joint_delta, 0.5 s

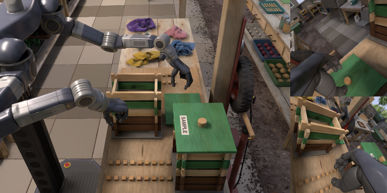R joints 84 89 -84 107 105 -63 -25, 429 -285 297, 0 0 -100, 70 71 0, 21, tips 15 28 125, 24 65 125, 7 65 125, -10 40 66, -21 39 60. L joints 13 62 -46 48 45 -63 9, 696 90 185, -7 -17 -98, -97 24 3, 44, tips 15 -17 125, 23 -76 126, 6 -76 125, -10 -40 66, -22 -39 60. Torso joints 721. Base. Camera 597 -1029 1025, -5 77 -63, 100 4 -3

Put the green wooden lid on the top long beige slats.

R500500500500500500500501t500500500i500500500m500500500r500500500l500500500 L428477505349396620679499t500500500i500501500m500500500r500500500l500500500 B500500500
